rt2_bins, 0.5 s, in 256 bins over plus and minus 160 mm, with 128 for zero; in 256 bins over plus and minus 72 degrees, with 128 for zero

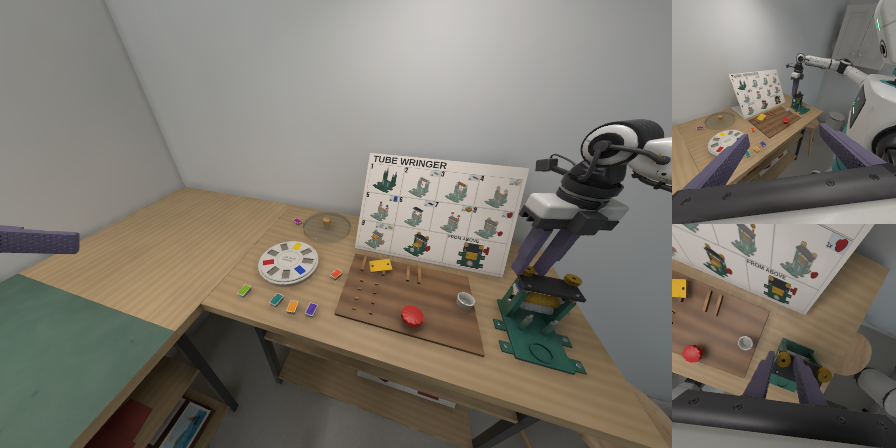R 532 -365 136, 0 0 -100, 5 -100 0, 35. L 261 299 342, 44 -82 -38, -80 -54 25, 128. Base. Camera 157 9 490, 81 9 -58, 11 -99 0

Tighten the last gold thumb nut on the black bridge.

0 128 128 127 127 129 229 184 128 128 128 128 128 128 0 128 128 128
